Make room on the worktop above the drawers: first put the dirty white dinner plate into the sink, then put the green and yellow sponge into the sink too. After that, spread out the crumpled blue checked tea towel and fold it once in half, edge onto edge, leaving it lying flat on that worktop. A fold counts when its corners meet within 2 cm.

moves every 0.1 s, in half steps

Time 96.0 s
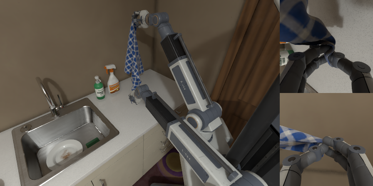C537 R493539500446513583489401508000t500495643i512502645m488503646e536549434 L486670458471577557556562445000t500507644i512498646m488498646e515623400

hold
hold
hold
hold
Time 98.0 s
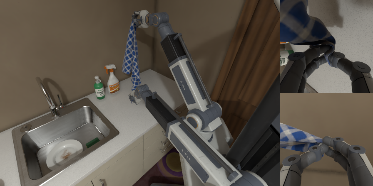C537 R493539500446513583489401508000t500495643i512502645m488503646e536549434 L486670458471577557556562445000t500507644i512498646m488498646e515623400

hold
hold
hold
hold
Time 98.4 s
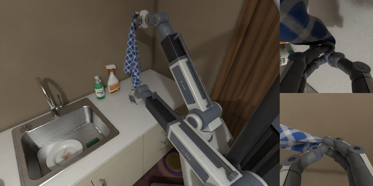C537 R493539500446513583489401508000t500495643i512502645m488503646e536549434 L486670458471577557556562445000t500507644i512498646m488498646e515623400

hold
hold
hold
hold
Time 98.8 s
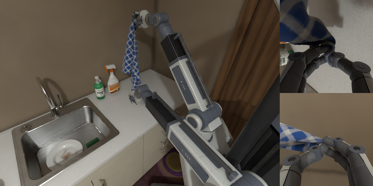C537 R493539500446513583489401508000t500495643i512502645m488503646e536549434 L486670458471577557556562445000t500507644i512498646m488498646e515623400

hold
hold
hold
hold
